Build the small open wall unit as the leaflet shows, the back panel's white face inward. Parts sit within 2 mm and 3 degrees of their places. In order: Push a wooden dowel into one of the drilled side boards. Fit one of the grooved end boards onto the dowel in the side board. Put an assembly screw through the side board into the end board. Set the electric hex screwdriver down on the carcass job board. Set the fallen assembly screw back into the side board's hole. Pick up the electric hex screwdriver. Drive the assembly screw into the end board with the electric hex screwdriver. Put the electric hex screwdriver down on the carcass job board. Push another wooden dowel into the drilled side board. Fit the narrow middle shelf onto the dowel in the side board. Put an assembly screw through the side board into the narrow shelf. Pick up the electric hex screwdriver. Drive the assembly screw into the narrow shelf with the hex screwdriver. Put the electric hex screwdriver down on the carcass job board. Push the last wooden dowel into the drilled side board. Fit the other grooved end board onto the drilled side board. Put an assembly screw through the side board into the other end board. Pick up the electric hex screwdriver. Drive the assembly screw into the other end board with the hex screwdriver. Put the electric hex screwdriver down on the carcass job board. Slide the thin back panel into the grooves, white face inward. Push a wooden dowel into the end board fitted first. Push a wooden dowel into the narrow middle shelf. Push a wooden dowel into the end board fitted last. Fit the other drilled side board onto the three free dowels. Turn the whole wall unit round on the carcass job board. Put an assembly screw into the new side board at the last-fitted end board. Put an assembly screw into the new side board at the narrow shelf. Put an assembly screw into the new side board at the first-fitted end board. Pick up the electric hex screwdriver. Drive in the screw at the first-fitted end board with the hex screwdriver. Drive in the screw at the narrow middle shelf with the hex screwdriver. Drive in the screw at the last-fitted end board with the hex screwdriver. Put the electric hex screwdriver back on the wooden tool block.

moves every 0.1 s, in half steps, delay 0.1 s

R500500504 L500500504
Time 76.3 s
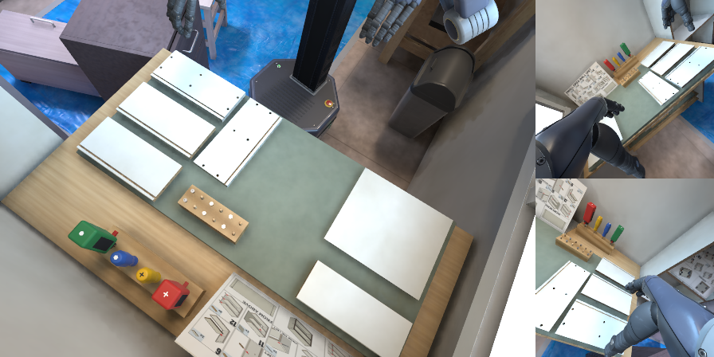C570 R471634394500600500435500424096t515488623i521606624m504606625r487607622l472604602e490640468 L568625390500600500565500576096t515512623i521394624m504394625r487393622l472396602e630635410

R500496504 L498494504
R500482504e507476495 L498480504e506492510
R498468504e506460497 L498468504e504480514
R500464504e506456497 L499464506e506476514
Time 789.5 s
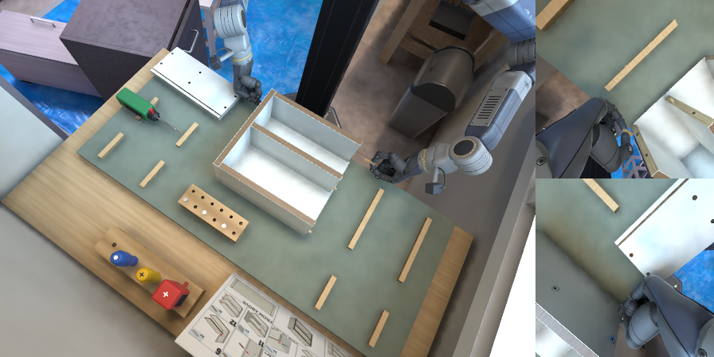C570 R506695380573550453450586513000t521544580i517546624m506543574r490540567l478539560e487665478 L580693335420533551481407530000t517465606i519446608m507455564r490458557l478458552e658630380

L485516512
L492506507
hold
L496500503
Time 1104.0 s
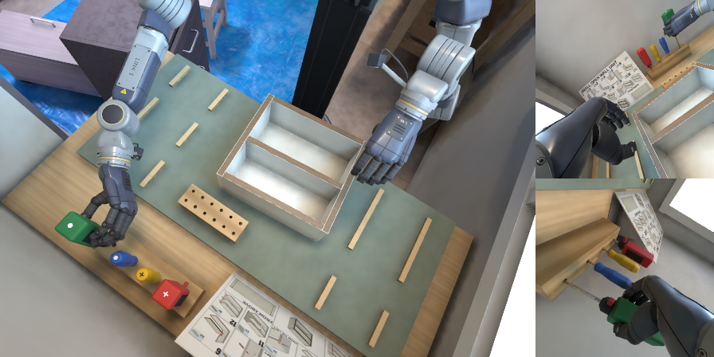C570 R421663277439520423579506439037t513519625i521570626m503570626r488570622l472568609e445637407 L558648313491599485553517583034t515478624i521429625m504429625r488429622l473427609e616662367

hold
hold
hold
hold
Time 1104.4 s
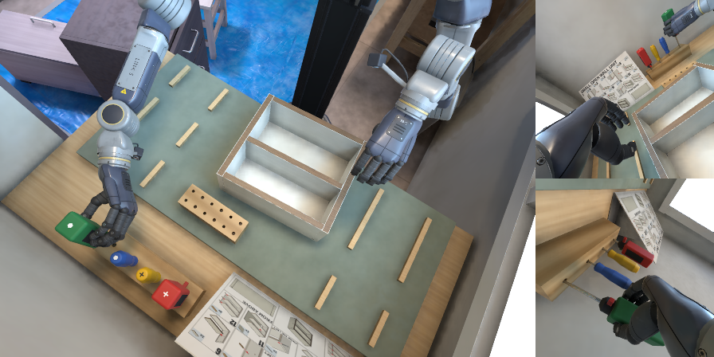C570 R421663277439520423579506439037t513519625i521570626m503570626r488570622l472568609e445637407 L558648313491599485553517583034t515478624i521429625m504429625r488429622l473427609e616662367

hold
hold
hold
hold
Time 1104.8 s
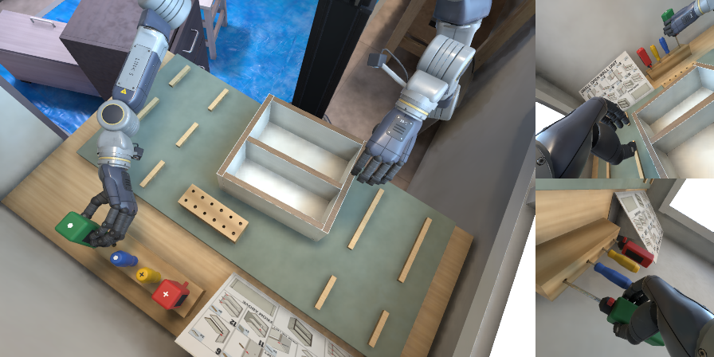C570 R421663277439520423579506439037t513519625i521570626m503570626r488570622l472568609e445637407 L558648313491599485553517583034t515478624i521429625m504429625r488429622l473427609e616662367

hold
hold
hold
hold
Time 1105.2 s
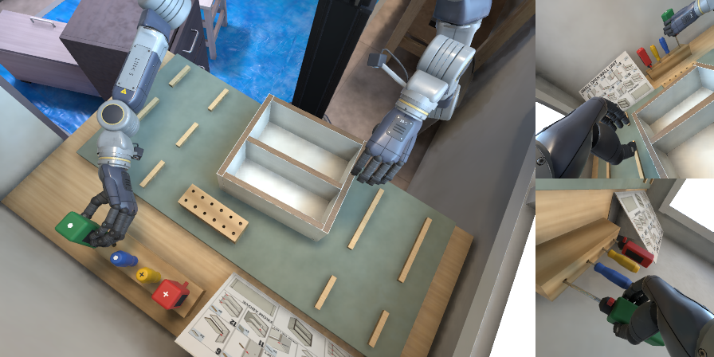C570 R421663277439520423579506439037t513519625i521570626m503570626r488570622l472568609e445637407 L558648313491599485553517583034t515478624i521429625m504429625r488429622l473427609e616662367

hold
hold
hold
hold
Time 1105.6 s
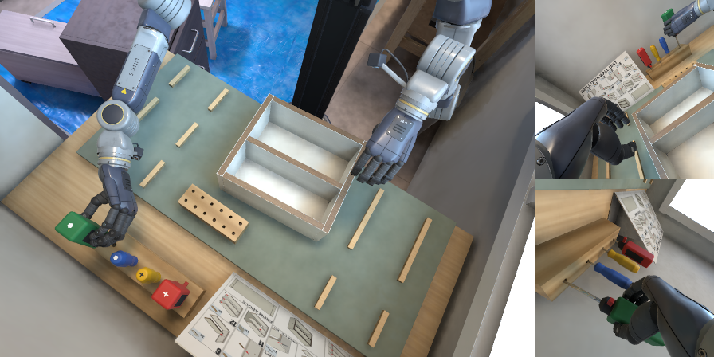C570 R421663277439520423579506439037t513519625i521570626m503570626r488570622l472568609e445637407 L558648313491599485553517583034t515478624i521429625m504429625r488429622l473427609e616662367

hold
hold
hold
hold
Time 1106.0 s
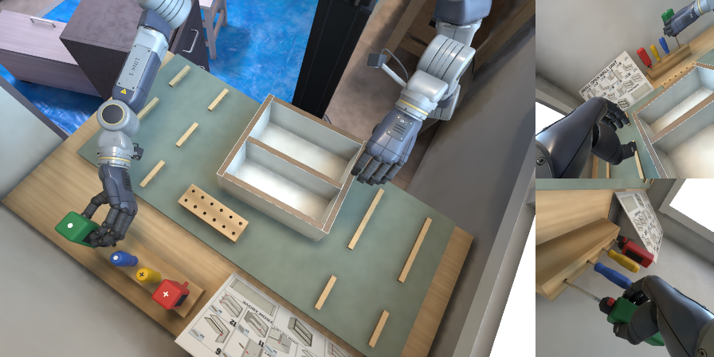C570 R421663277439520423579506439037t513519625i521570626m503570626r488570622l472568609e445637407 L558648313491599485553517583034t515478624i521429625m504429625r488429622l473427609e616662367

hold
hold
hold
hold
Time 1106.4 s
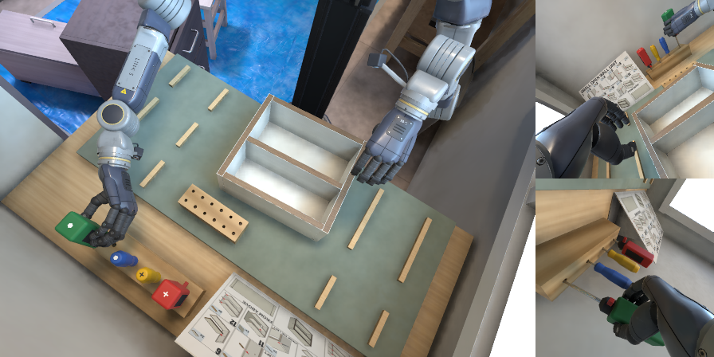C570 R421663277439520423579506439037t513519625i521570626m503570626r488570622l472568609e445637407 L558648313491599485553517583034t515478624i521429625m504429625r488429622l473427609e616662367

hold
hold
hold
hold
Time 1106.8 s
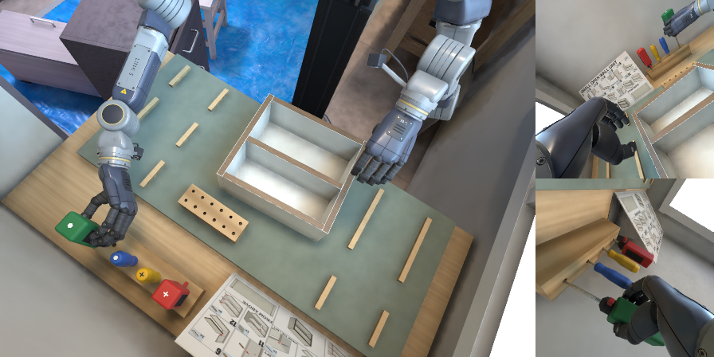C570 R421663277439520423579506439037t513519625i521570626m503570626r488570622l472568609e445637407 L558648313491599485553517583034t515478624i521429625m504429625r488429622l473427609e616662367

hold
hold
hold
hold
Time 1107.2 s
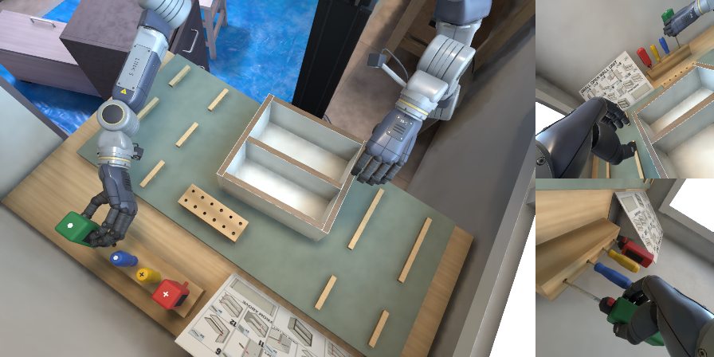C570 R421663277439520423579506439037t513519625i521570626m503570626r488570622l472568609e445637407 L558648313491599485553517583034t515478624i521429625m504429625r488429622l473427609e616662367

hold
hold
hold
hold
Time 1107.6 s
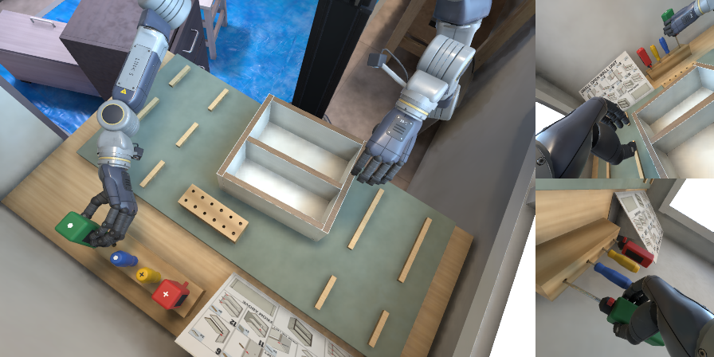C570 R421663277439520423579506439037t513519625i521570626m503570626r488570622l472568609e445637407 L558648313491599485553517583034t515478624i521429625m504429625r488429622l473427609e616662367

hold
hold
hold
hold
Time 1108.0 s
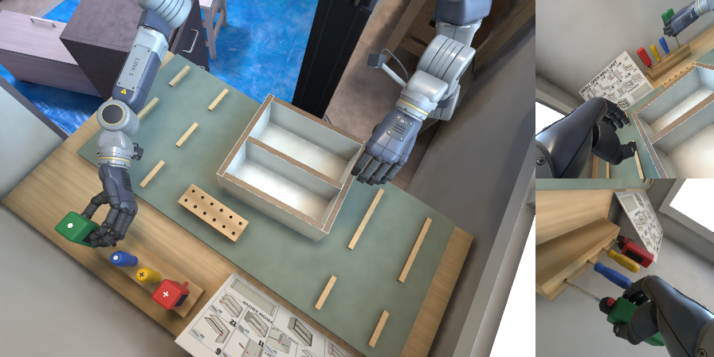C570 R421663277439520423579506439037t513519625i521570626m503570626r488570622l472568609e445637407 L558648313491599485553517583034t515478624i521429625m504429625r488429622l473427609e616662367

hold
R497504501
R497502501501500498500
R496500500
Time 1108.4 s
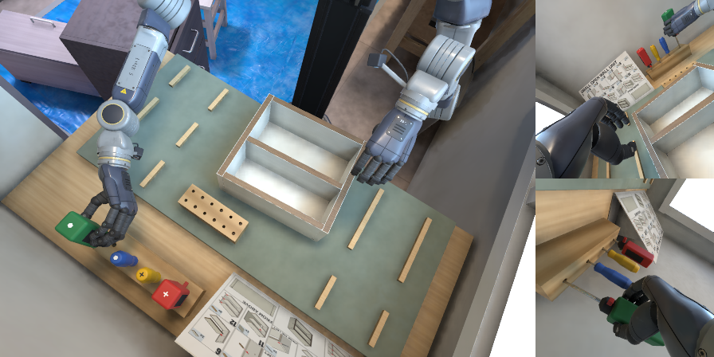C570 R421663277439521424579506439037t513519625i521570626m503570626r488570622l472568609e444636407 L558648313491599485553517583034t515478624i521429625m504429625r488429622l473427609e616662367

R496498498500500496500t500533490m501491497l501498500
R496498498501500494500
R497498496500500496500
hold
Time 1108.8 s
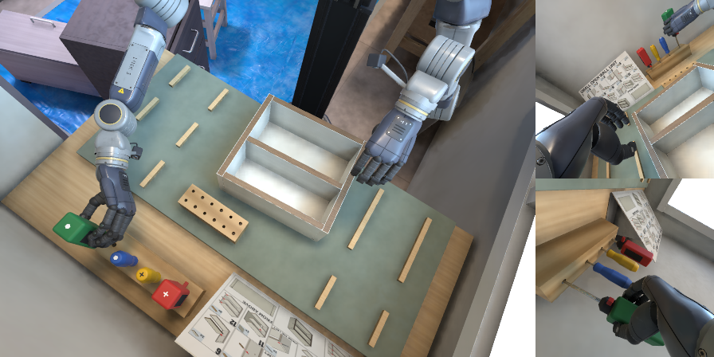C570 R420662277440524424579504439037t513519625i521570626m504570626r488570622l473569609e444635406 L558648313492599485553517583034t515478624i521429625m504429625r488429622l473427609e616662367

hold
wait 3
R495500502
hold
R496504500
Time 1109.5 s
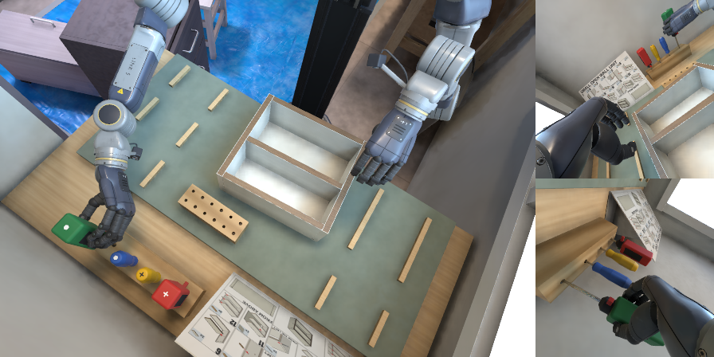C570 R420662276440523424579504439037t513519625i521570626m504570626r488570622l473569609e444635406 L558648313492599485553517583034t515478624i521429625m504429625r488429622l473427609e616662367

R496506500
R497508501501500498500
R499508502
R499508502
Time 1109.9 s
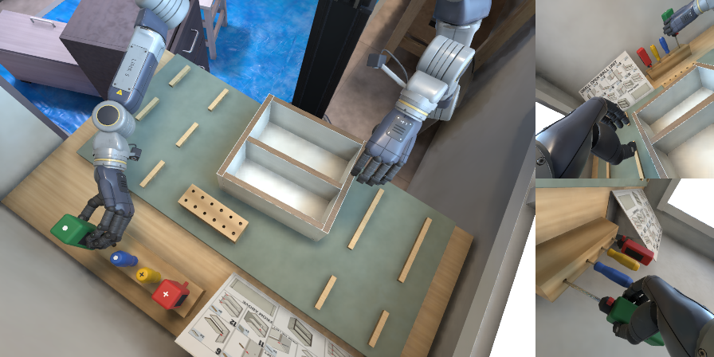C570 R420663276440524424579504439037t513519625i521570626m504570626r488570622l473569609e444635405 L558648313492599485553517583034t515478624i521429625m504429625r488429622l473427609e616662367

R499508502
hold
R496508503
hold
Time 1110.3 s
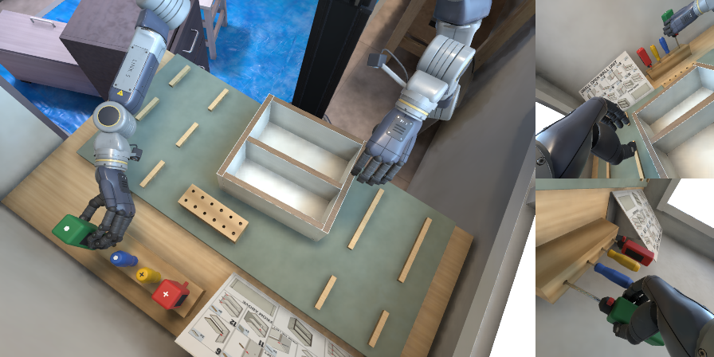C570 R420663276440524424579504439037t513519625i521570626m504570626r488570622l472569609e445635405 L558648313491599485553517583034t515478624i521429625m504429625r488429622l473427609e616662367

hold
hold
hold
hold
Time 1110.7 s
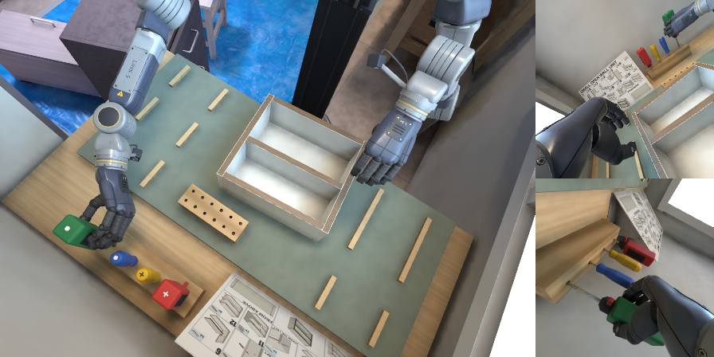C570 R420665276440524424579504439037t513519625i521570626m504570626r488570622l473569609e445636405 L558648313492599485553517583034t515478624i521429625m504429625r488429622l473427609e616662367

hold
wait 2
R497498501
hold
hold
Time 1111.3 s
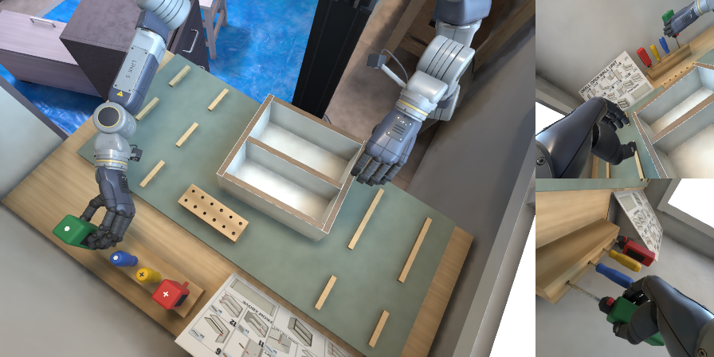C570 R420664276440524424579504439037t513519625i521570626m504570626r488570622l473569609e445635405 L558648313492599485553517583034t515478624i521429625m504429625r488429622l473427609e616662367

hold
R499504502
R499508502t498533490r501496499l499498500
R499512502
R499512502
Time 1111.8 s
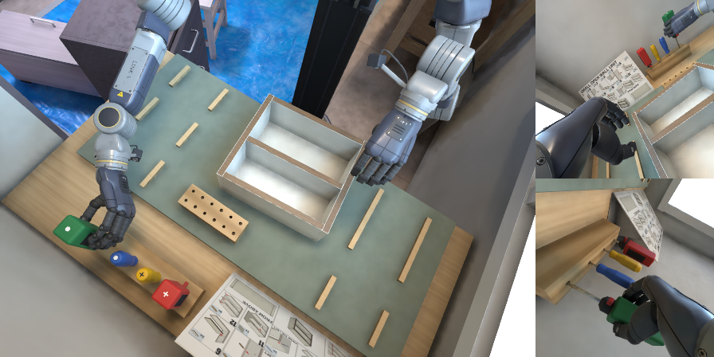C570 R420665276440524424579504439037t513519625i521570626m504570626r488570622l472569609e445636405 L558648313492599485553517583034t515478624i521429625m504429625r488429622l473427609e616662367

R497512501
R496512503
R496510503l500497499
R499506502
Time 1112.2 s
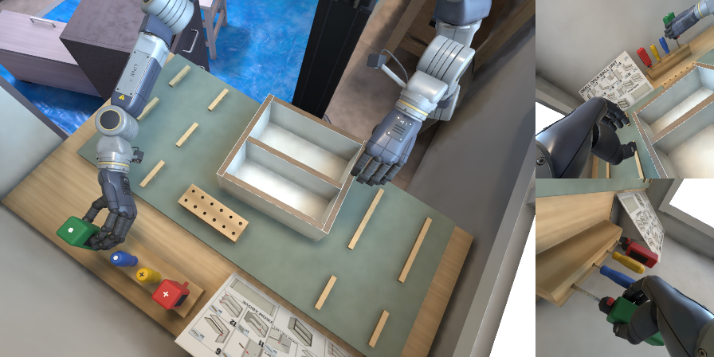C570 R419668276440524424579504439037t513519625i521570626m504570626r489570622l472569609e447638404 L558648313492599485553517583034t515478624i521429625m504429625r488429622l473427609e616662367

R499504502
hold
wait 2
R499508502
R499516502
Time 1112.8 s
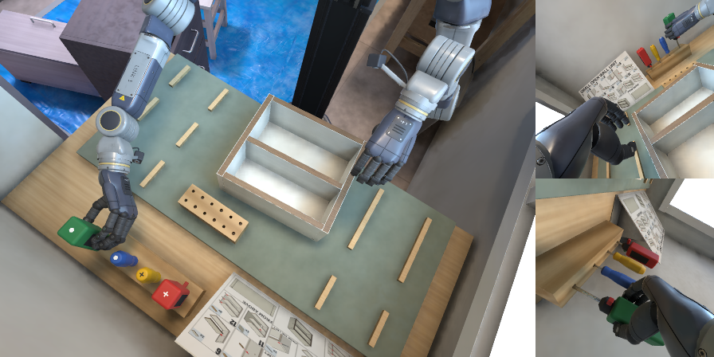C570 R420668276440524424579504439037t513519625i521570626m504570626r489570622l472569609e447638404 L558648313492599485553517583034t515478624i521429625m504429625r488429622l473427609e616662367

R497522501
R497522501
R497522501
R499522502
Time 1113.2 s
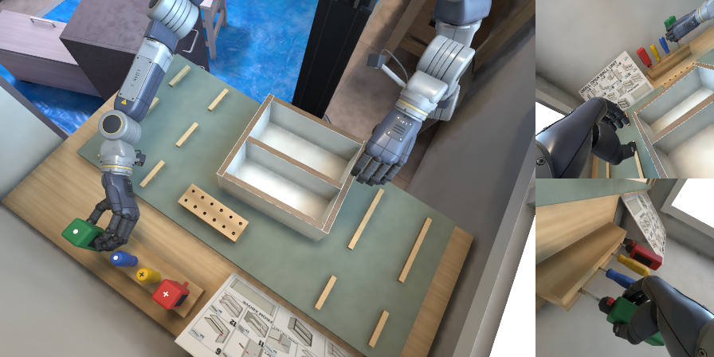C570 R420673276440524424579504439037t513519625i521570626m504570626r489570622l472569609e450640403 L558648313492599485553517583034t515478624i521429625m504429625r488429622l473427609e616662367

R499520502
R499518502
hold
hold
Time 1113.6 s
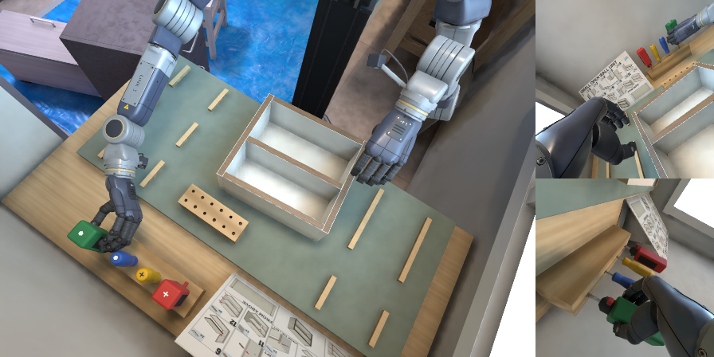C570 R420677276440524424579504439037t513519625i521570626m504570626r489570622l472569609e452642401 L558648313492599485553517583034t515478624i521429625m504429625r488429622l473427609e616662367

R497500501
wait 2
R497502501
hold
R499504502
hold
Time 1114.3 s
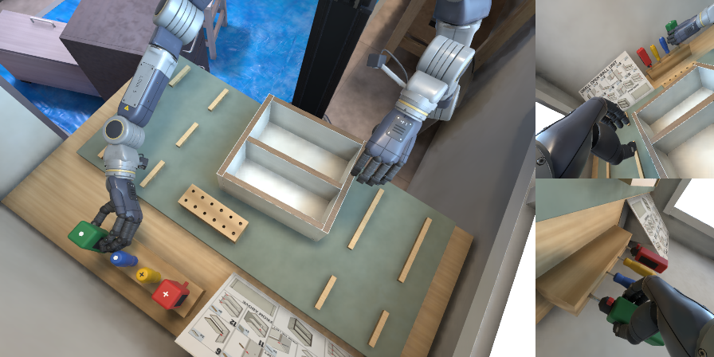C570 R420677276440524424579504439037t513519625i521570626m504570626r489570622l472569609e452642401 L558648313492599485553517583034t515478624i521429625m504429625r488429622l473427609e616662367

R497504501
hold
R499502502
hold
hold
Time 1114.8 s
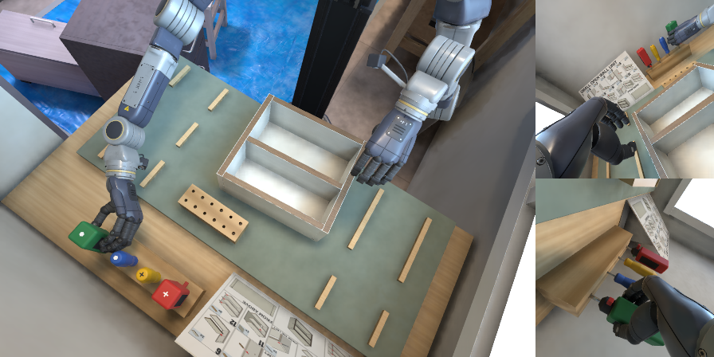C570 R420677276440524424579504439037t513519625i521570626m504570626r489570622l472569609e453642401 L558648313492599485553517583034t515478624i521429625m504429625r488429622l473427609e616662367

hold
R497502501t498517496i500492498m500496499r500498500l500499500
Rt500499500i500499500m500499500r500499500l500500501
Rt500499500i500502500m500501500r500502500l500502500
Rt500498500i500503500m500503500r500503500l500503500
Rt499498500i500504500m500504500r500505500l500504499
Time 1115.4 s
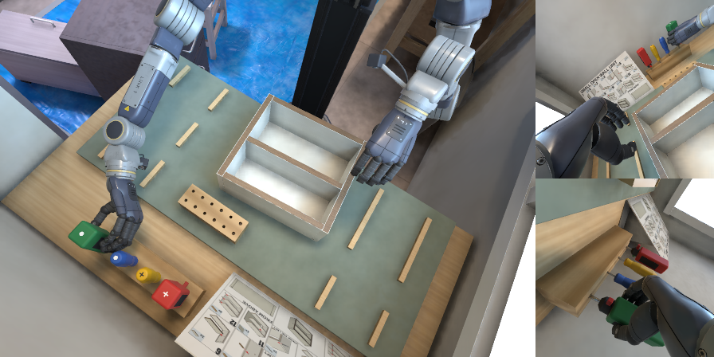C570 R420677276440524424579504439042t514516625i521572626m504572626r489572622l473570609e453642401 L558648313492599485553517583034t515478624i521429625m504429625r488429622l473427609e616662367

Rt500494500i500507500m500507500r500508500l500511500
Ri500509500m500509500r500509500l500510500
Rt501497499m500507499r499507500
Rm500503499r499503500l500504500
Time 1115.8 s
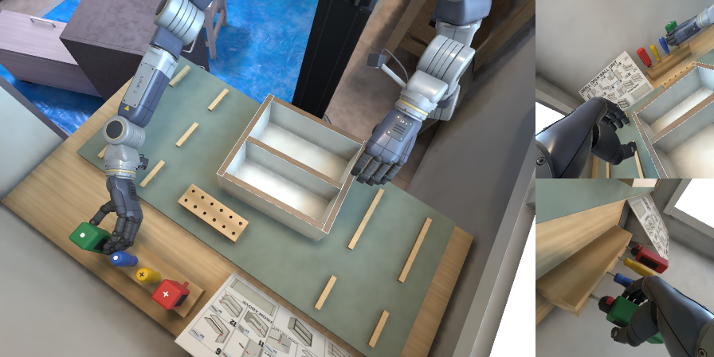C570 R420677276440524424579504439056t514511625i521581626m504581626r488582622l473581609e453642401 L558648313492599485553517583034t515478624i521429625m504429625r488429622l473427609e616662367

Rt501501500l500503500
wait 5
R497504501
hold
R498504499
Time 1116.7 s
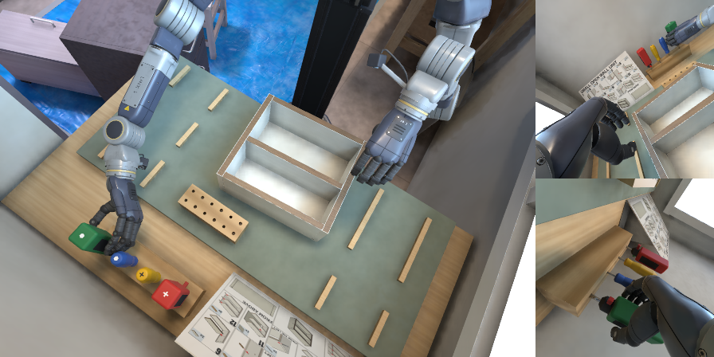C570 R420677276440524424579504439056t515512625i521582626m504582625r488582622l473584609e453642401 L558648313492599485553517583034t515478624i521429625m504429625r488429622l473427609e616662367

hold
hold
R503500508
R510496519
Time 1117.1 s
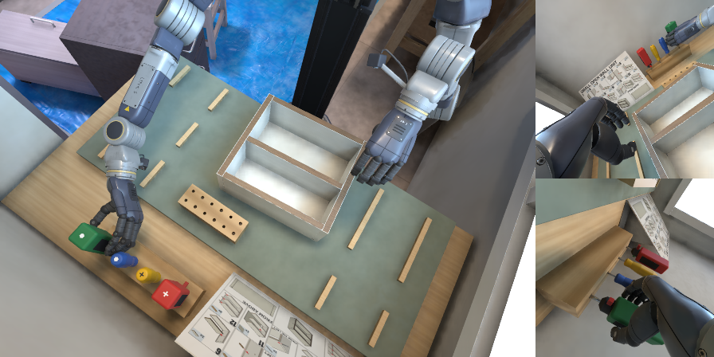C570 R420677277440524424579504439056t515512625i521582626m504582625r488582622l473584609e452642402 L558648313492599485553517583034t515478624i521429625m504429625r488429622l473427609e616662367

R521494534
R529488544
R535478559
R536472569
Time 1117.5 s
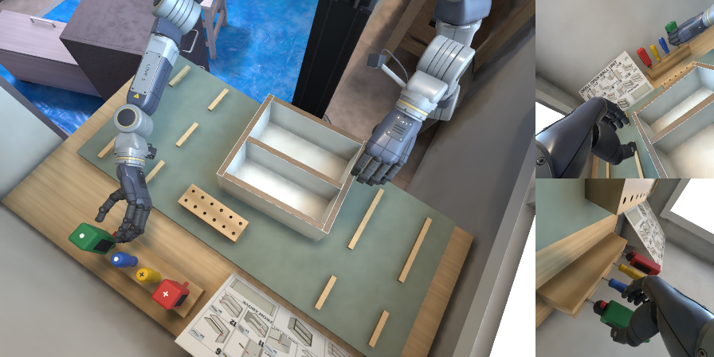C570 R426673286440524424579504439056t515512625i521582626m504582625r488582622l473584609e447644416 L558648313491599485553517583034t515478624i521429625m504429625r488429622l473427609e616662367

R532466576
R529464578
R521474563500500500500
R511486540
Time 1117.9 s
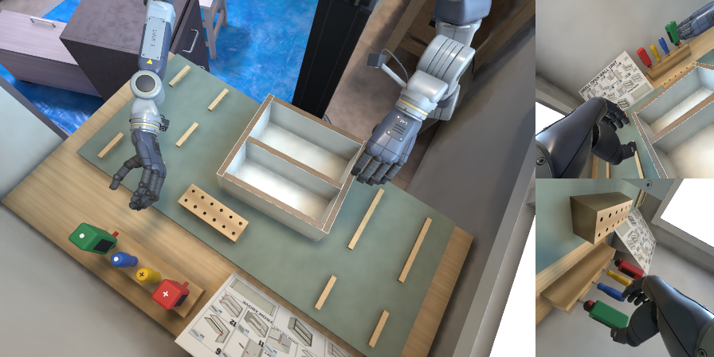C570 R433666302440524424579504439056t515512625i521582626m504582625r488582622l473584609e439637433 L558648313491599485553517583034t515478624i521429625m504429625r488429622l473427609e616662367

R502496517
R498502504
hold
R497502501
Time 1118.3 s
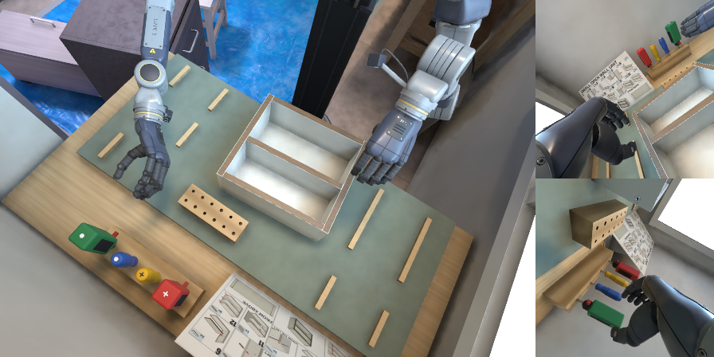C570 R434665305440524424579504439056t515512625i521582626m504582625r488582622l473584609e438636435 L558648313491599485553517583034t515478624i521429625m504429625r488429622l473427609e616662367

hold
hold
hold
hold
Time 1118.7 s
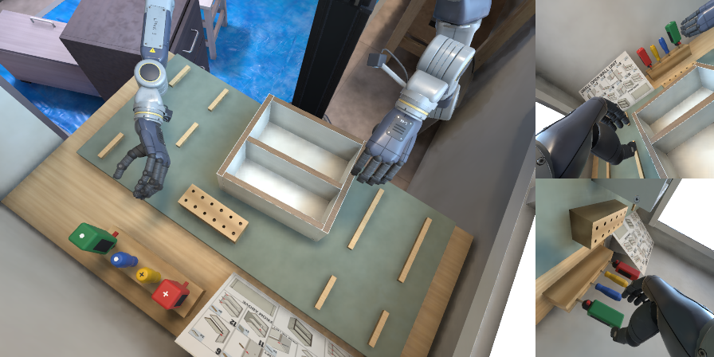C570 R434665305440524424579504439056t515512625i521582626m504582625r488582622l473584609e438636435 L558648313491599485553517583034t515478624i521429625m504429625r488429622l473427609e616662367

hold
hold
hold
hold
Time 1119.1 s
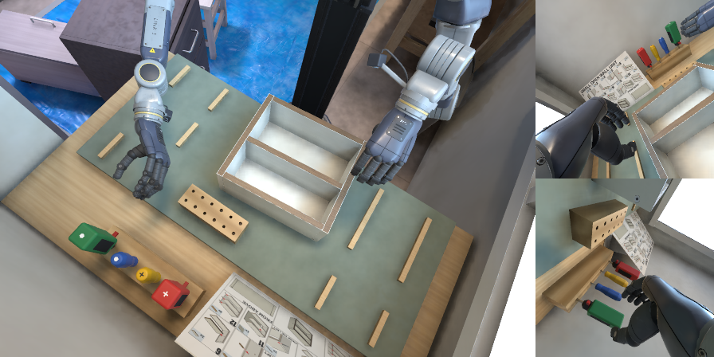C570 R434665305440524424579504439056t515512625i521582626m504582625r488582622l473584609e438636435 L558648313491599485553517583034t515478624i521429625m504429625r488429622l473427609e616662367

done
